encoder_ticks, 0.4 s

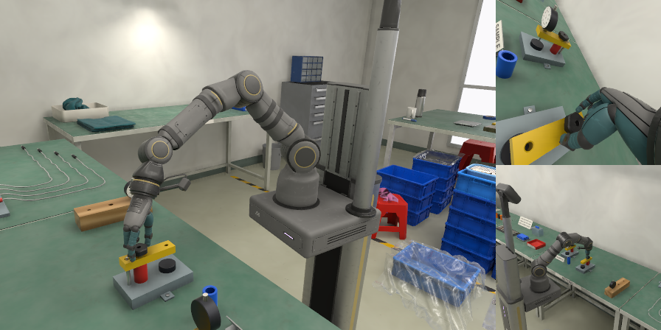R joints 24 38 36 89 2 30 -44, 581 96 906, -1 -2 -100, 74 67 -2, 30, tips 13 10 104, 13 68 106, 6 36 62. Torso joints 510. Base. Camera 744 762 1324, -52 -79 -32, -84 54 3
2324,2485,2460,3058,2073,2393,1552,30,13,10,104,13,68,106,6,36,62,510,0,0,2048

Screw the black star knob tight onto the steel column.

2369,2663,2584,2834,2034,2686,1215,29,12,10,104,13,69,105,6,36,62,511,0,0,2048
